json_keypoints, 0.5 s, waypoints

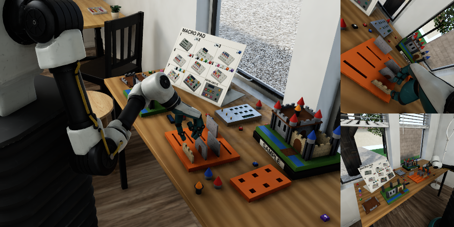R 349 -407 106, -15 -15 -98, 72 -70 -1, 23, tips 15 28 125, 24 65 126, 6 66 125, -10 40 66, -21 39 60. Base. Camera -518 -740 728, 79 37 -50, 42 -91 0
{"arm": {"points": [367.0, -389.5, 223.2, 333.4, -392.2, 106.1, 364.1, -422.2, 105.8], "thumb": [15.0, 27.5, 124.8], "index": [23.7, 65.3, 125.7], "middle": [5.9, 65.8, 125.3], "ring": [-9.8, 39.9, 65.9], "little": [-21.1, 39.2, 59.6]}, "base": [0.0, 0.0, 0.000]}

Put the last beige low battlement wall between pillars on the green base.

{"arm": {"points": [369.6, -387.2, 158.1, 336.8, -389.2, 40.7, 367.6, -419.3, 40.5], "thumb": [15.0, 27.6, 124.8], "index": [23.6, 65.3, 125.7], "middle": [5.9, 65.7, 125.3], "ring": [-9.8, 39.8, 65.9], "little": [-20.9, 39.3, 59.6]}, "base": [0.2, 0.0, 0.000]}
